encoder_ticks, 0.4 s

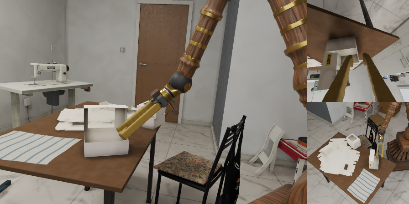R joints -20 22 137 -74 -39 27, 597 418 103, 20 72 -67, -96 27 0, 38. Camera -177 809 415, 81 -55 -20, -55 -83 7
1820,2303,3610,1205,1601,2352,38

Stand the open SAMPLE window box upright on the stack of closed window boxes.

1815,2308,3607,1215,1605,2348,35
